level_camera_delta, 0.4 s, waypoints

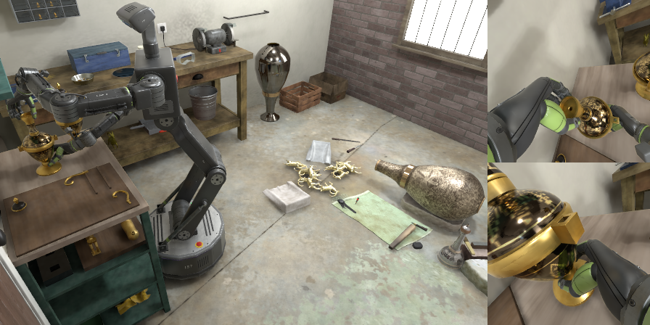R -965 945 1343, -49 46 -74, -83 0 55, 34, tips 16 19 124, 25 68 125, 8 68 124, -10 43 56, -22 42 51. L -963 690 1342, 0 100 -1, 97 -1 -23, 46, tips 17 -17 124, 20 -77 125, 4 -78 126, -13 -71 122, -28 -86 110. Base. Camera 1785, 0 58 82, 100 0 0

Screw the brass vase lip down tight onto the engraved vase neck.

R500505501501500499485t503543482i495477491m498479490r500500500l500500500 L499500500501510500485t502455483i499528492m501517495r500501500l500501500 B500500500
